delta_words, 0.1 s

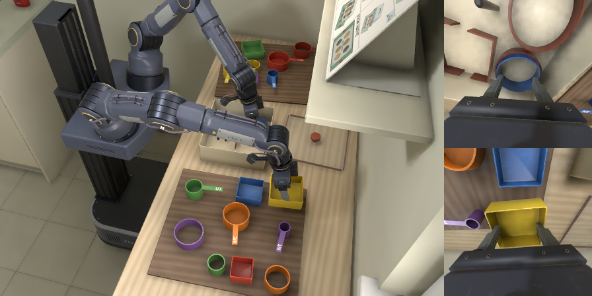R 206 1049 731, 24 97 -4, 14 1 99, 78. L 128 1089 1061, 25 97 1, -4 0 100, 62. Base. Camera 1143, 0 76 65, 100 0 0

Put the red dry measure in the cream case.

R left 4 up 24 away 8 cw 1 open 4 L right 1 up 39 away 4 ccw 2 tipleft 1 close 6 B500500500
